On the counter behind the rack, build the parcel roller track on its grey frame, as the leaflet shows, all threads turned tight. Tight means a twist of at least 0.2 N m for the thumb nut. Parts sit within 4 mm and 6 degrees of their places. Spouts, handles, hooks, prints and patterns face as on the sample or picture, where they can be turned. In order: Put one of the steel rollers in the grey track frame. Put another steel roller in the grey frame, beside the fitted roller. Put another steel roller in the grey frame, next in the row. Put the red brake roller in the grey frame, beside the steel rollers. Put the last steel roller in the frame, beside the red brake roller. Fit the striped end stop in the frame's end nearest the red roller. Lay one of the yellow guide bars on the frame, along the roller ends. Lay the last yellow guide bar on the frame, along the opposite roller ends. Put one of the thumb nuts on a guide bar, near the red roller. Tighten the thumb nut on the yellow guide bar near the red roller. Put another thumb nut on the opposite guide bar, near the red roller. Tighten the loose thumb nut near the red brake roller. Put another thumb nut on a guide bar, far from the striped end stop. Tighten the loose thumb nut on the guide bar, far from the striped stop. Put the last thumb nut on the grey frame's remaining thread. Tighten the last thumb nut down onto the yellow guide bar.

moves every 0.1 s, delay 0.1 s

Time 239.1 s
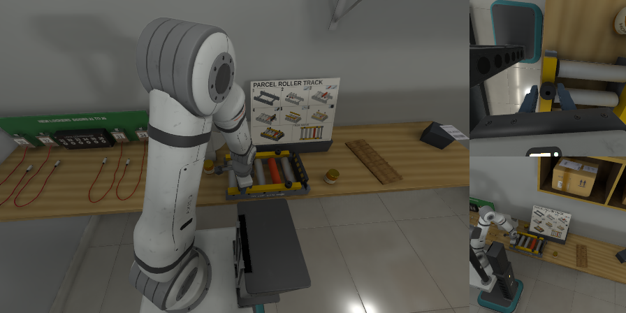C551 R508668343500600500465500594037e486526306 E405550

R500499500499446500500
R500500500500445500500
R500500500500445500500
R500500500500446500500
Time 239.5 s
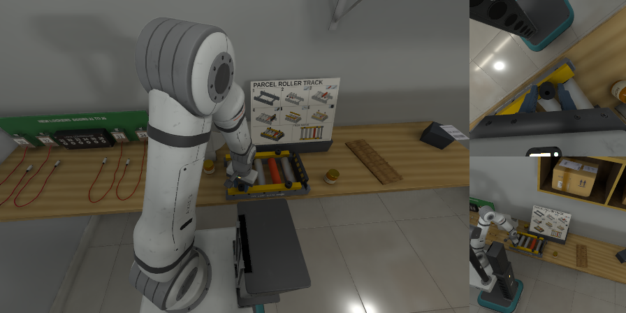C551 R508667343500600499408500538037e486526306 E405550

R500500500500446500500
R500500499500446500500
R500500499500446500500
R500499500500445500500
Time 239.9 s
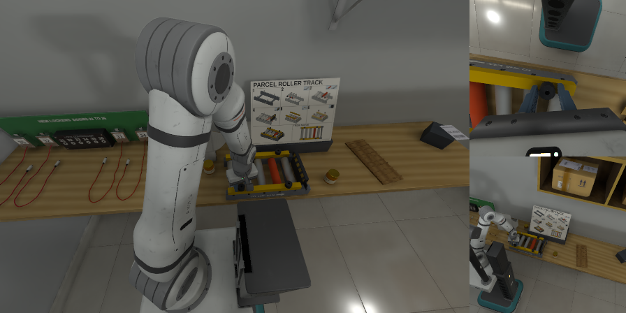C551 R508667343500600500409500458037e486525306 E405550

R500499500499445500500
R500500500499446499500
R500500500500446500500
R500500500500446500500
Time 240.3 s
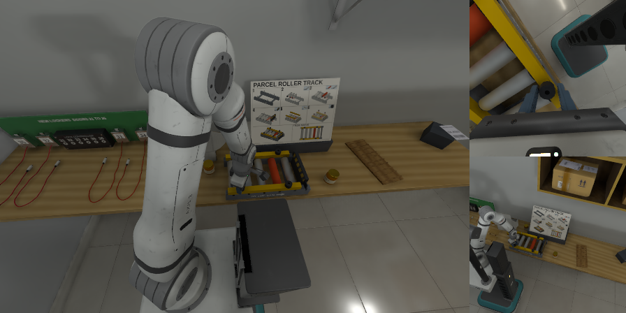C551 R508667343500600499469499405037e486525306 E405550

R500500500500446500500
R499500500500445500500
R500500500500449500500
R500499500500469500500
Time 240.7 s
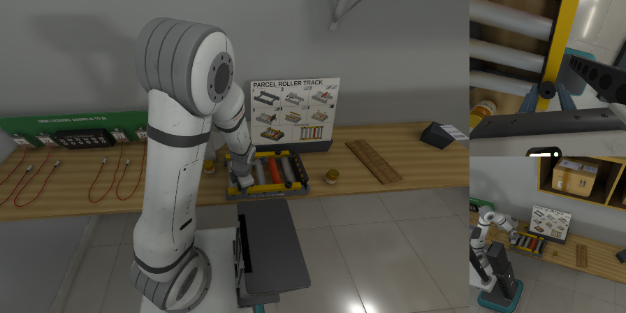C551 R508667343500600499549499413037e486525306 E405550

R500500500500489500500
hold
R500500500
R500499500500501500487
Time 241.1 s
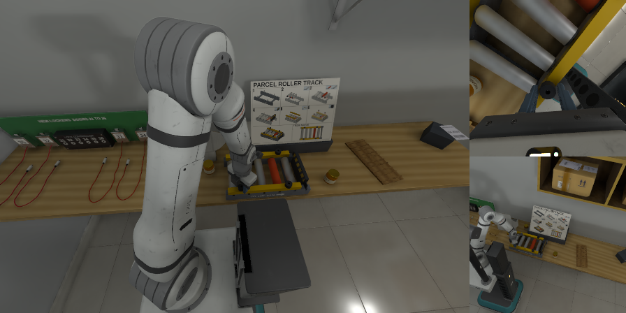C551 R508667343500600500571499430037e486525306 E405550

hold
hold
hold
R500500500500503500500
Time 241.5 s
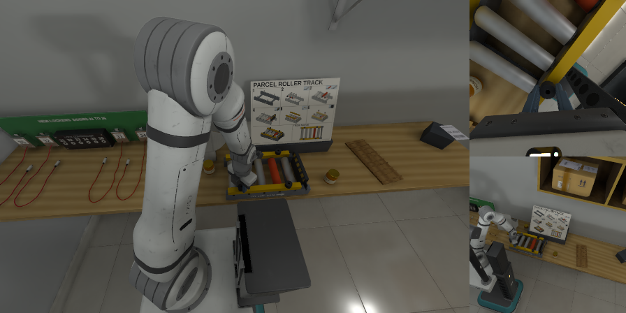C551 R508667343500600500571499429029e486525306 E405550

R500500500500522500495
R500500500500543500500
R500500500500553500500
R500500500500554500500
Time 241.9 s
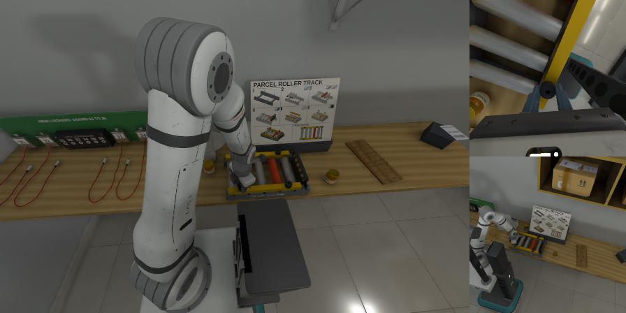C551 R508667343500600499544499410028e486525306 E405550

R500500500500554500500
R500500500501555500500
R500500499501555500500
R500500499501554500500
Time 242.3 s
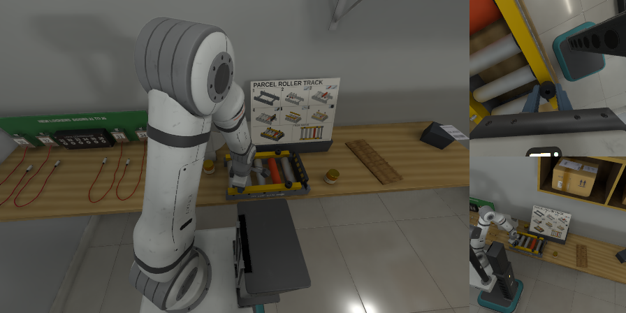C551 R508667343500600499464499407028e486525306 E405550

R500500499501554500500
R500500499501555499500
R500500499501555499500
R500500499501554499500
